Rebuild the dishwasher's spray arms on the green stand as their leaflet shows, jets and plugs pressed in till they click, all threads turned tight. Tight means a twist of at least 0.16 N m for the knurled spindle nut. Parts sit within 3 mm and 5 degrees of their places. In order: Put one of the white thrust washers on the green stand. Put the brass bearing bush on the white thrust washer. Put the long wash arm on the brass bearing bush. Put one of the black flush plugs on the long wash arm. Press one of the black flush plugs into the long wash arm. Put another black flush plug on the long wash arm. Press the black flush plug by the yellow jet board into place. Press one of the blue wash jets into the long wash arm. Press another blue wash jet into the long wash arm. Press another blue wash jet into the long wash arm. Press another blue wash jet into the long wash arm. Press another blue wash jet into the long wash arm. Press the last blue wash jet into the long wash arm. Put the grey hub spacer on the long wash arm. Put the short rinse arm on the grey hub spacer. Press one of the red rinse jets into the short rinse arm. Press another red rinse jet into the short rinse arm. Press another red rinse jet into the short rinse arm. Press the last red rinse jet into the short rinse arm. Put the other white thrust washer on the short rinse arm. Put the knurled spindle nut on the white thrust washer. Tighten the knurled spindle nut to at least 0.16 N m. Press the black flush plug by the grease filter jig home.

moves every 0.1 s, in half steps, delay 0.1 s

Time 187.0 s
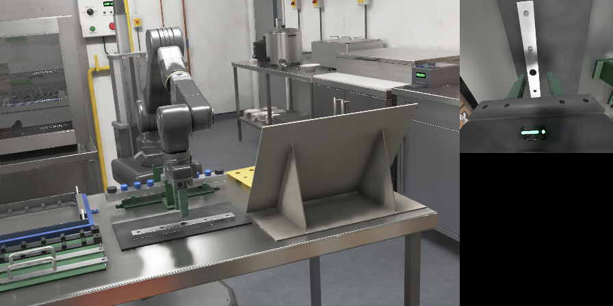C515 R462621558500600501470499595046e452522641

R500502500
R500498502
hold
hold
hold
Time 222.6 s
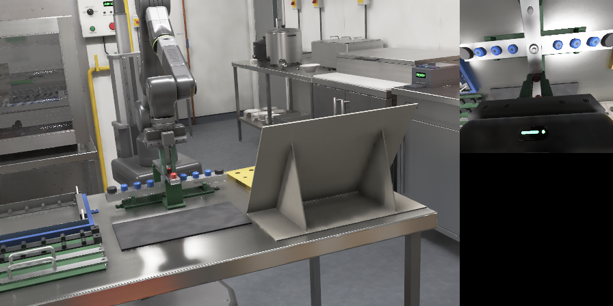C515 R450609608500600500594500533015e442490678

hold
hold
R500498502500500500510
hold
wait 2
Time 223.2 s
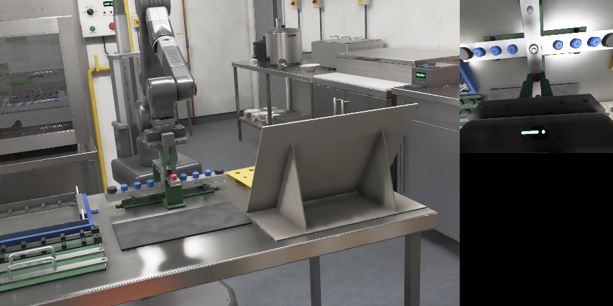C515 R450609608500600500594500533023e442490678

hold
hold
R498486502
R501474504
R513472514
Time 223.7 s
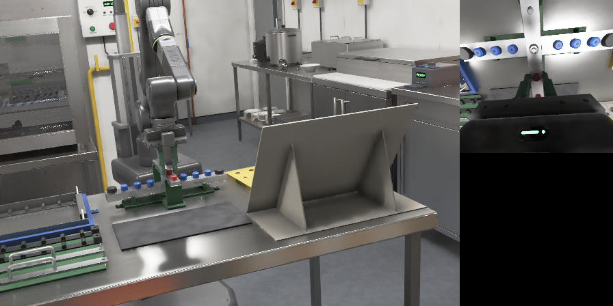C515 R450608608500600500594500533025e442490679

R527478523
R549488541
R569498555
R580504563
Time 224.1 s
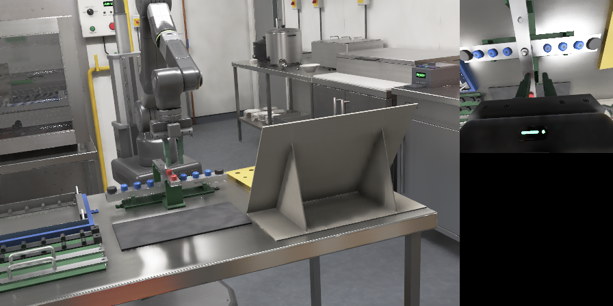C515 R456604613500600500594500533025e443487684

R583508567500500500507
R585508568
R585510566
R583512567
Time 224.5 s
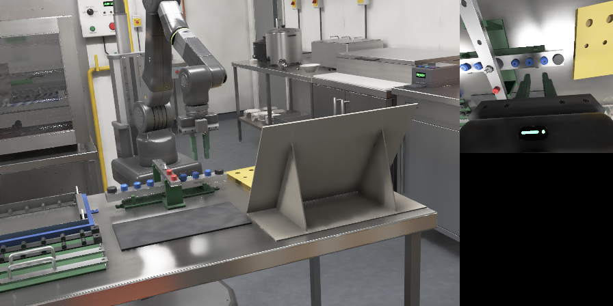C515 R474605627499600499594501533025e448486692

R583512567
R585512566
R585512564
R583512565
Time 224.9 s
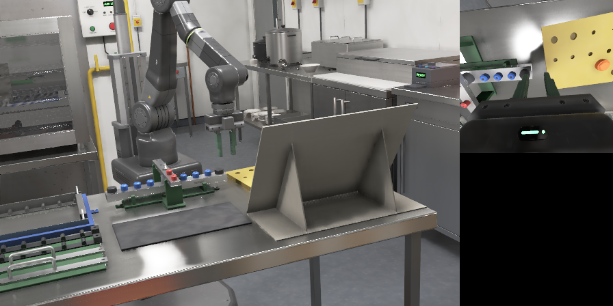C515 R493608641499600499594501533032e455486698

R583512567
R585512566
R585514564
R585512564
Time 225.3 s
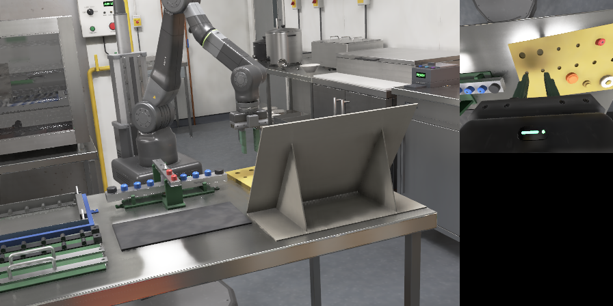C515 R512611656499600499594501533032e464488702

R582512563
R580512561
R575514558
R566516552
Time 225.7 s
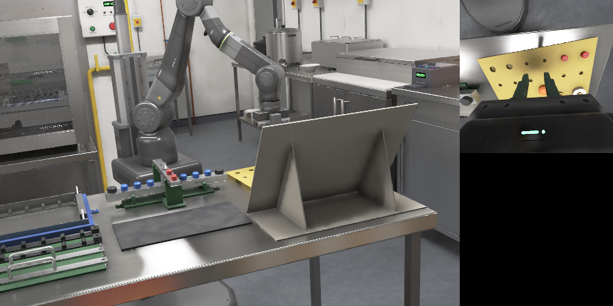C515 R530614670499600499594501533032e474492707

R556518544
R537516529
R517514515
R503508505
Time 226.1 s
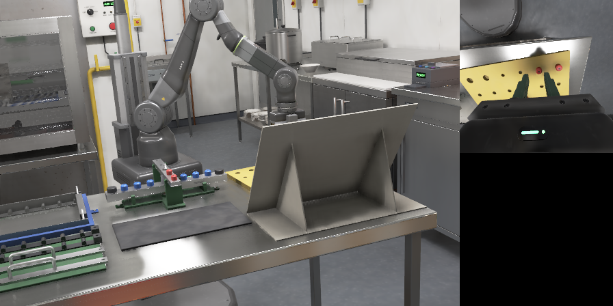C515 R543618680499600499594501533032e482496711

hold
hold
hold
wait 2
R497498496
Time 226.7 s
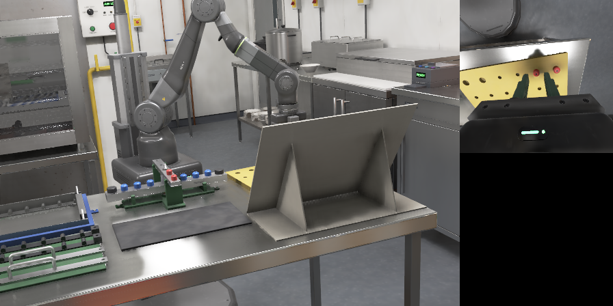C515 R544619680500600500594500533032e483496711

hold
hold
R496500501
hold
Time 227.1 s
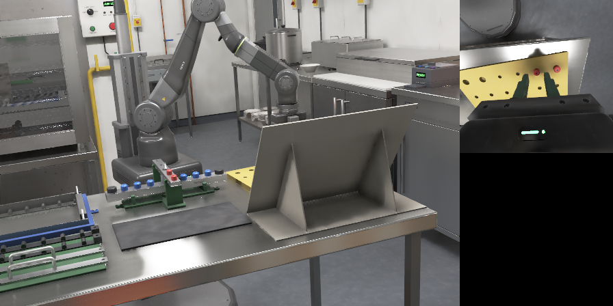C515 R544619680500600500594500533032e483496710

R498500500
R498506500
R498516498
R498526498
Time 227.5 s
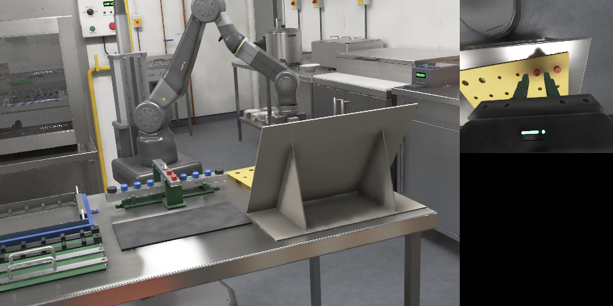C515 R543620680500600500594500533032e484497710

R500532498
R500528498
R498520498
hold
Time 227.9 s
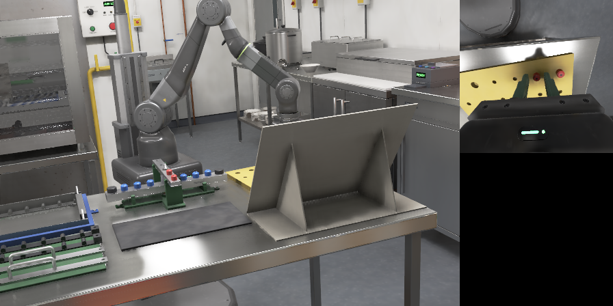C515 R544627679500600500594500533032e488500709

R498500500
R498498500500502500469
hold
hold
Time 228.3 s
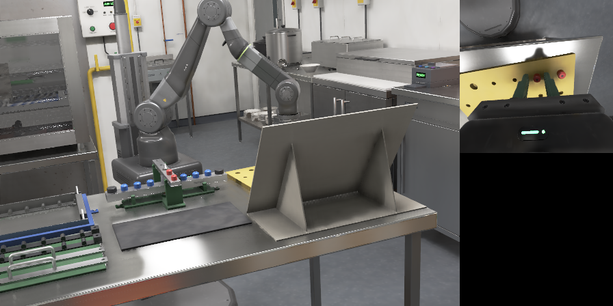C515 R544627679500600500595500532032e489500709

hold
hold
hold
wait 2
R498484500
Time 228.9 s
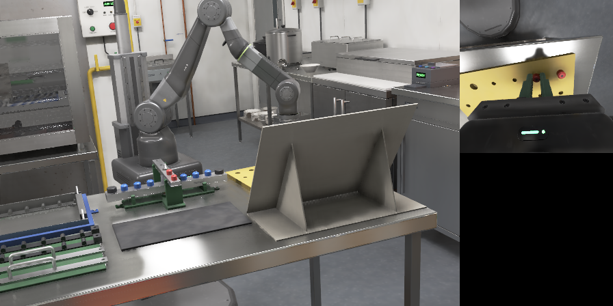C515 R544627679500600500595500532015e489500709

R496470499
R487466495
R471468490
R447468478
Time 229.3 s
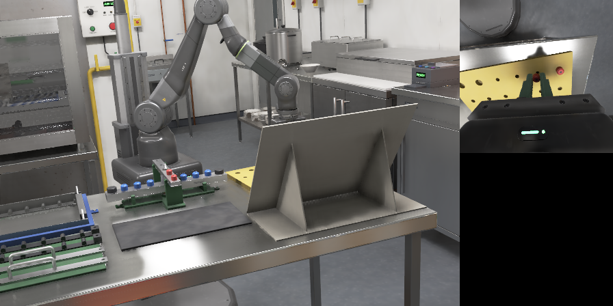C515 R543623679500600500595500532015e485498709

R422470469
R408472462
R406474458500500500500
R404476459
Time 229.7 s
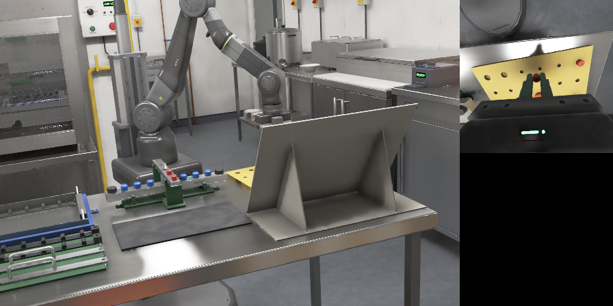C515 R527616672500600500595500532015e473491708

R402478459
R402480459
R402480459
R402480459
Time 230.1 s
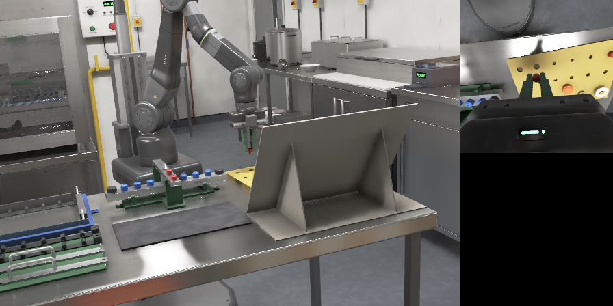C515 R506611663501600500595499532015e459486706

R404480459
R403480457
R403478457
R404478459
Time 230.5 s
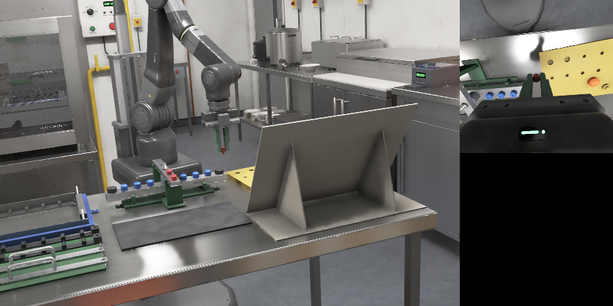C515 R485607653501600500595499532015e447482706

R404480459
R404482459
R406482458500498502500
R410482459
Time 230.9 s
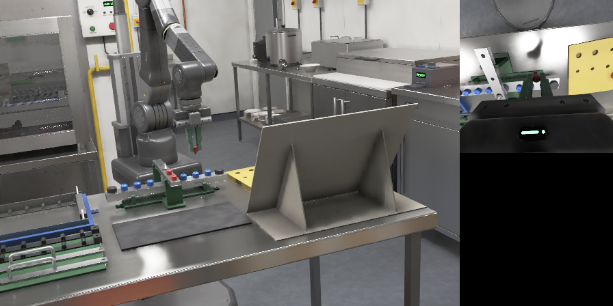C515 R464603644501600500595499532015e438481706

R415486462
R426492466
R441498473
R464506485
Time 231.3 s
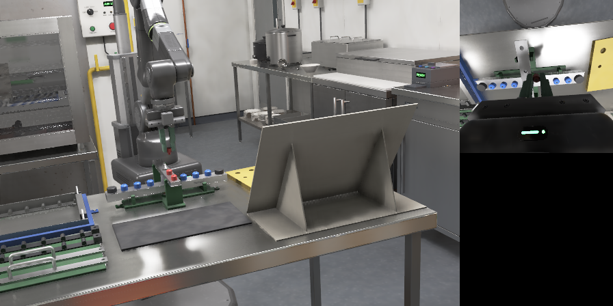C515 R446600636501600501594499533015e433481705

R486510493
R497508496
hold
hold
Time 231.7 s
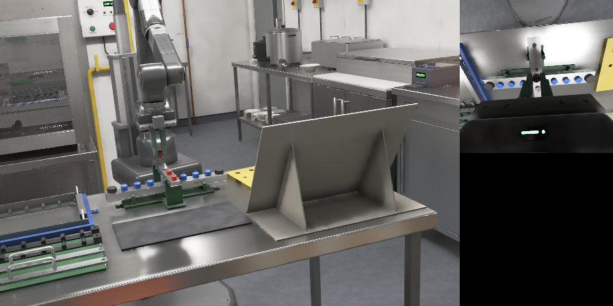C515 R441602634500600500594500533015e433481702

hold
hold
hold
R503500504
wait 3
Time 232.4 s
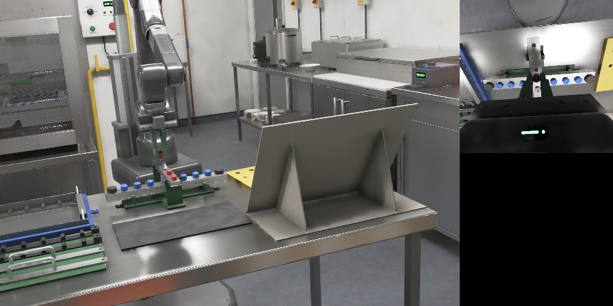C515 R441602634500600500594500533015e433481702

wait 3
R498510502
R497522505498502498500
R497526505
R498522502
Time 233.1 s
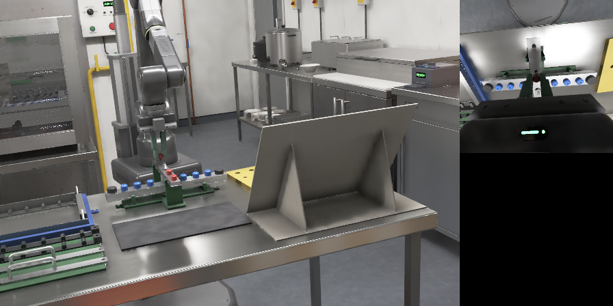C515 R441604634500600500595500532015e434481701

R500520500
R500518500
R500520500
R500524500
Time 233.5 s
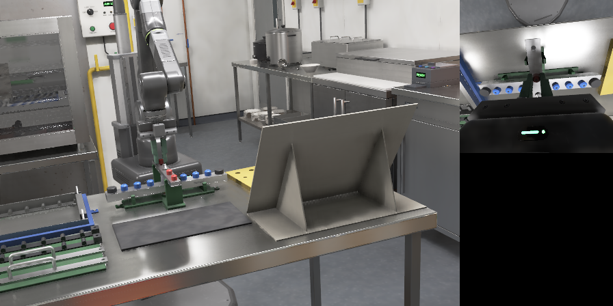C515 R441608634501600499595500532015e435482698

hold
hold
R500508502
R500502502
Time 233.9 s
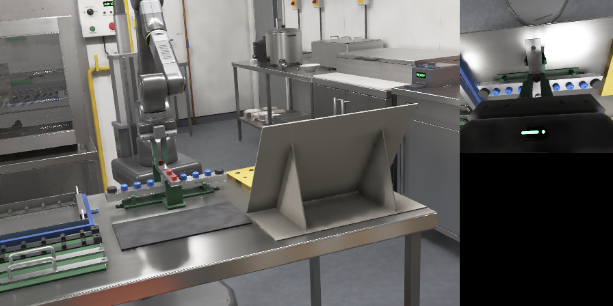C515 R441609634501600499595500532015e435482697

R500494502
R500490500
R500490500
hold
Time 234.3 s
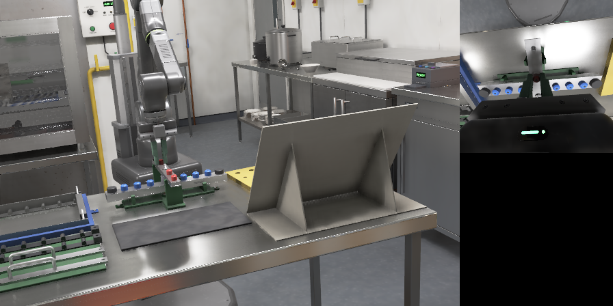C515 R441608634501600499595500532015e435482698

hold
hold
R498502502
R498506502500500500510
R500506502
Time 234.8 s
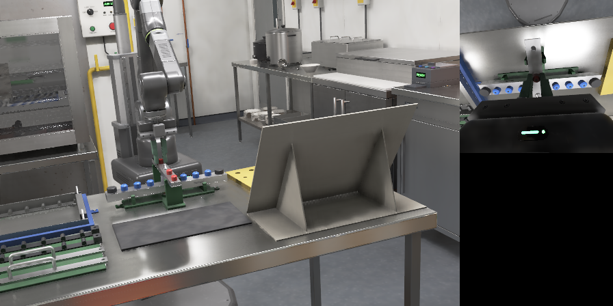C515 R441608634501600499595500532015e435482698

hold
hold
R500498500
hold
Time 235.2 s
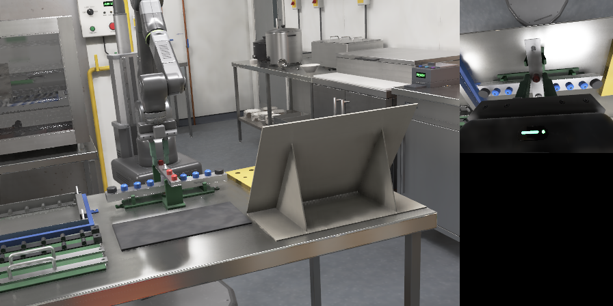C515 R441609634501600500595500532025e435482697

hold
hold
R500486502
R502474502
R512474508
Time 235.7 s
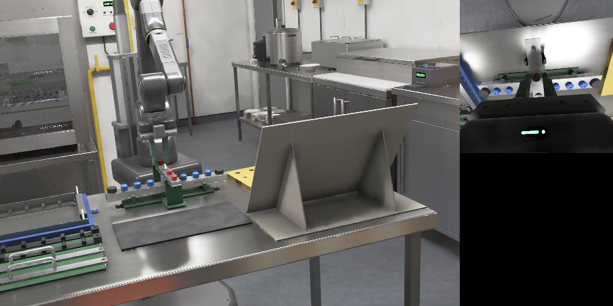C515 R441608634501600500595500532025e435482698

R528482515
R554488524
R576496533
R588502539
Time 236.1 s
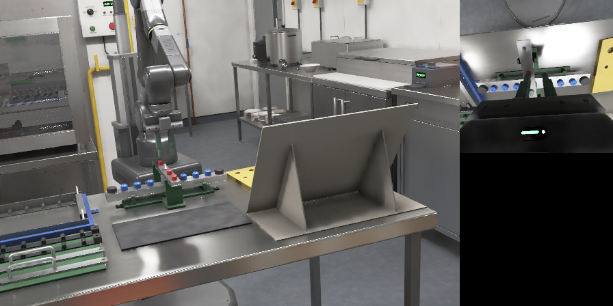C515 R447603637500600499595500532025e435481703

R594506542500500500507
R596508541
R596510541
R594512542
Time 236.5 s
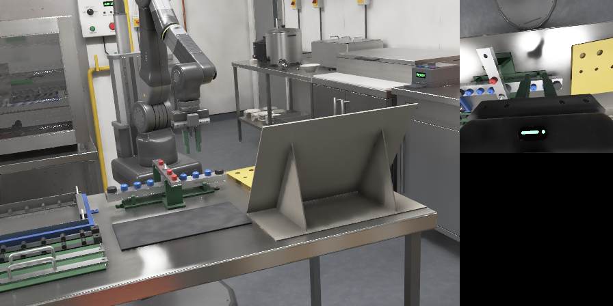C515 R468604646500600499595501532025e440481706

R595512544
R596512541
R596512541
R596510541
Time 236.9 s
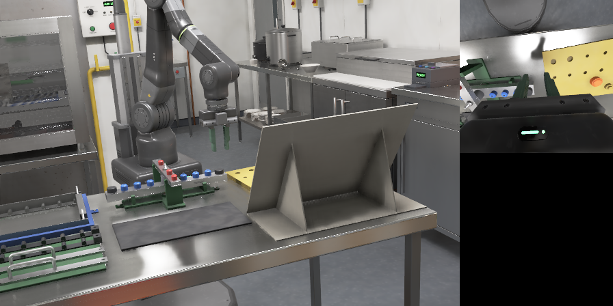C515 R489607655499600499595501532032e448482706

R594510542
R594512542
R596512541
R596512541
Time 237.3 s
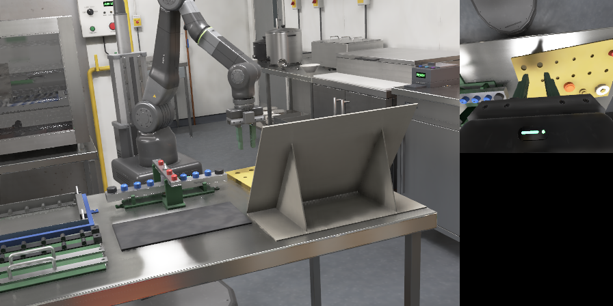C515 R510610665500600499595501532032e460485707

R594512540
R592512540
R592510540
R588512539
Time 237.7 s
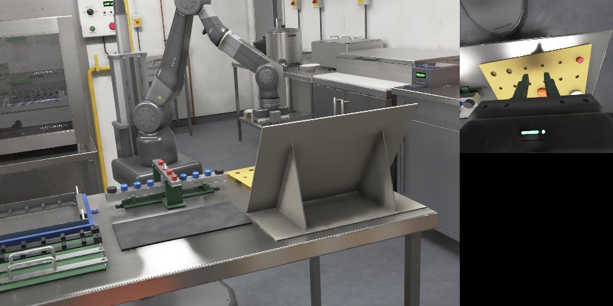C515 R531612674500600499595501532032e473491709

R583514536
R574514532
R561514526
R539514519
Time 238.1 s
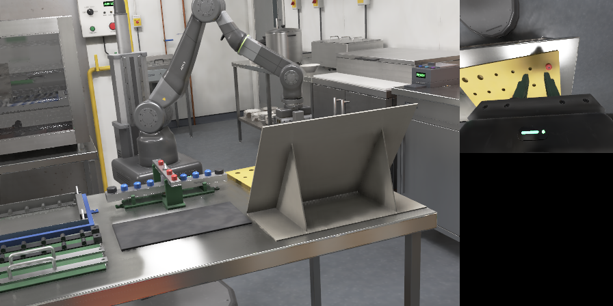C515 R550615682500600499595501532032e485497712

R518514509
R505508503
hold
hold
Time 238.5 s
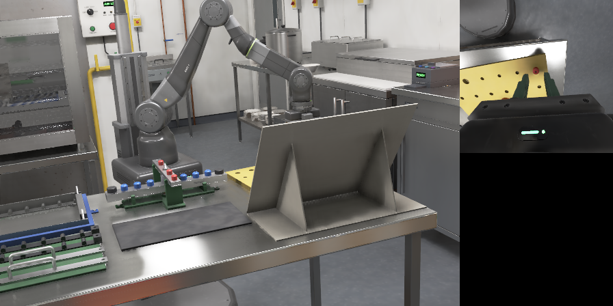C515 R556618684500600499595500532032e490501713

hold
hold
R496498499
hold
hold
R496498501
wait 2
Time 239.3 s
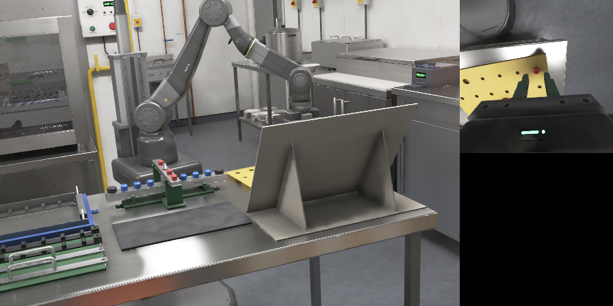C515 R555618684500600499595500532032e490500713

R498508500
R498518500
R496528501502500500500
R496532501
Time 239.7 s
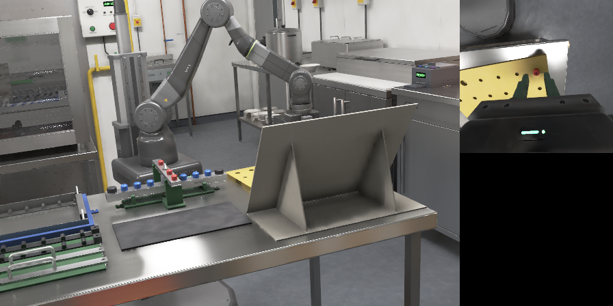C515 R555621684500600500595500532032e491501712

R496528501
R498522502500498500500
hold
R498502500
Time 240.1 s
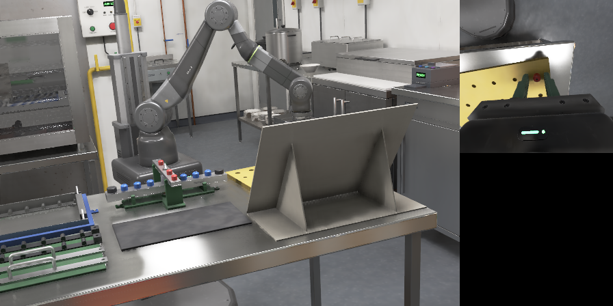C515 R555627685500600500594500533032e494504712

R498498500500500500469
hold
R498498500
hold
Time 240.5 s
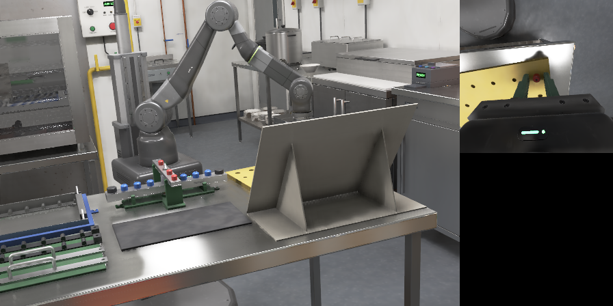C515 R555627685500600500594500533019e494504712

hold
hold
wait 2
R498484500
R496470499
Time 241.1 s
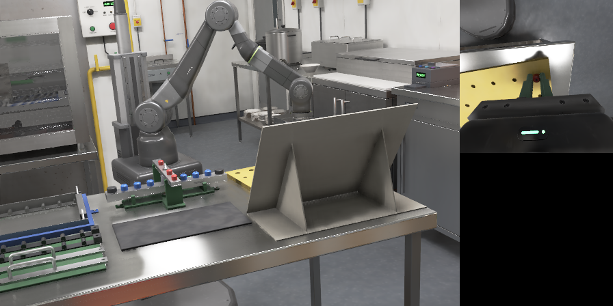C515 R555627684500600500594500533014e494504712

R485464497
R470468494
R444470485
R418472476
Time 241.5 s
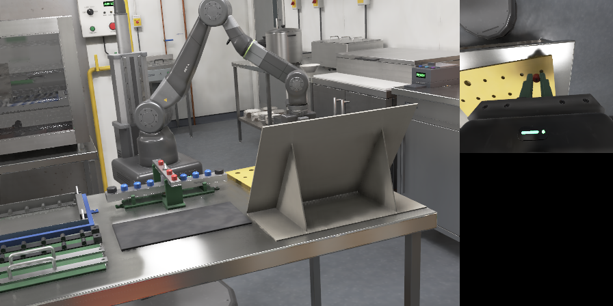C515 R551620683500600500594500533014e489500712

R405472473
R400476471
R398478470
R398480470
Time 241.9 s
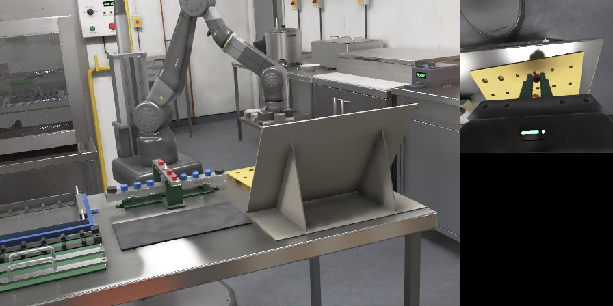C515 R530615677500600501594500533014e475492710

R398482470
R398482470
R398480470500502500500
R396480470
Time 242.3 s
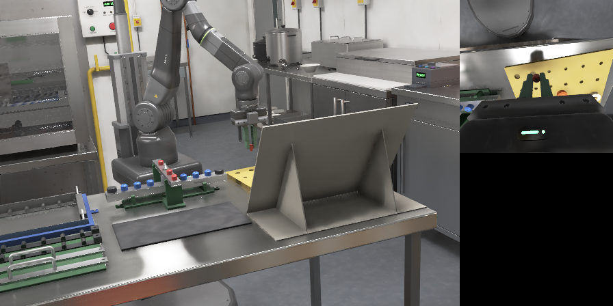C515 R508611670500600501594499533014e460485709

R396482470
R398482470
R400482470
R398482470
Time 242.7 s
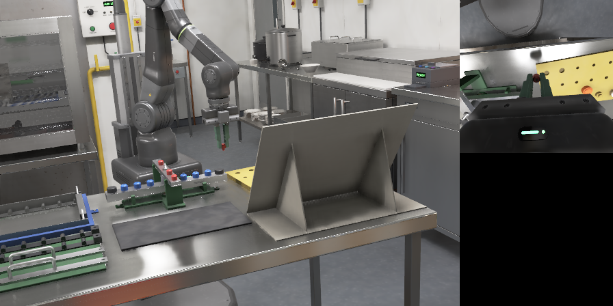C515 R485607663501600501595499532014e445481711

R398480470
R400480470
R400482470498500502500
R402484469
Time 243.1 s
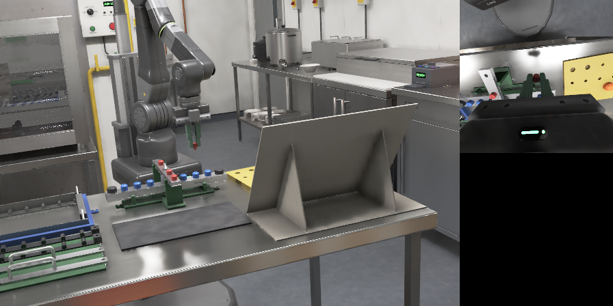C515 R463603657501600501595499532014e433479715

R406486470
R411488473
R424492477
R439498480
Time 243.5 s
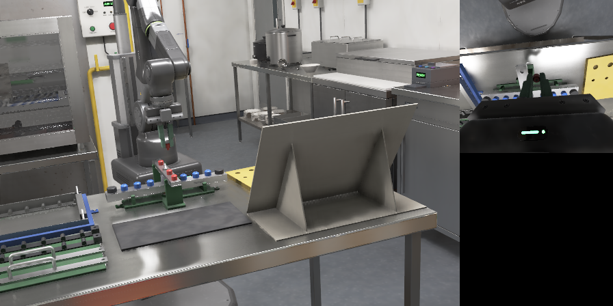C515 R443600651501600500595499532014e428479717

R462506485
R484512493
hold
R500502500
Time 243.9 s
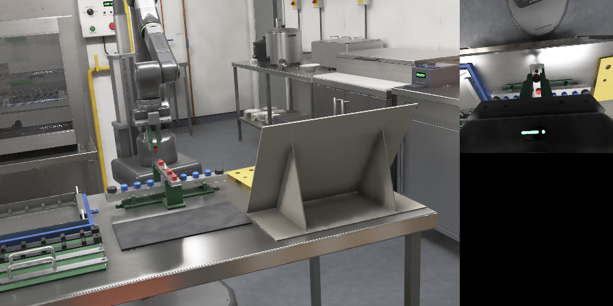C515 R436601649500600500595500532014e428479715

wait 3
R502500500
R504502501
hold
hold
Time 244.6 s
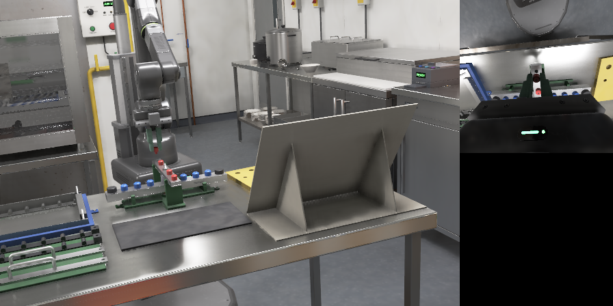C515 R436602648500600500595500532014e429479715

hold
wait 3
R500510498493500497500
R498522498489500496500
R498524500
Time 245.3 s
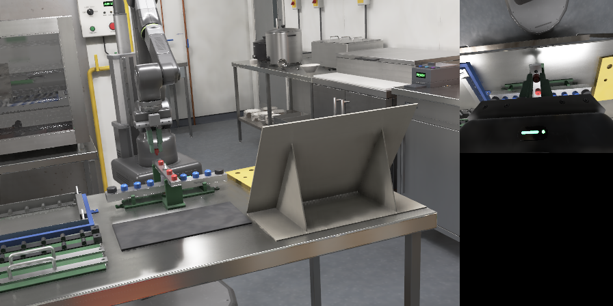C515 R436604648501600497595500532014e429479715

R500522500
R500520500498500500500
R500518500
R500520500
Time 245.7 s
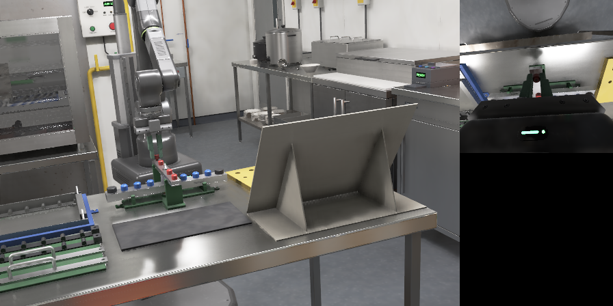C515 R436608648502600495595500532014e430479712

R500522500
R500518500
hold
R502500498504500499500
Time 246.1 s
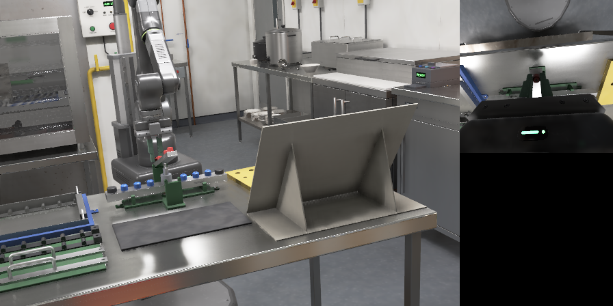C515 R436610649502600495595500532015e431480709

R502492498506500501500
R502488498507500503500
R502488500505500503500
R500494500
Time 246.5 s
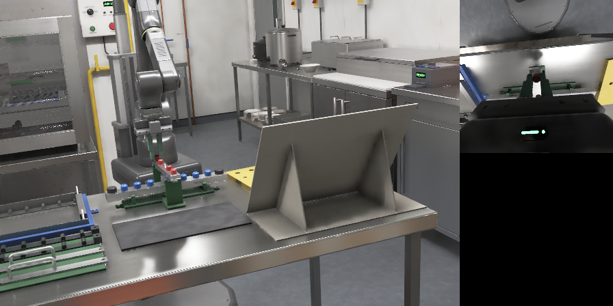C515 R436608648501600499595500532015e431480709

hold
hold
hold
R500504500
R500508500500500500510
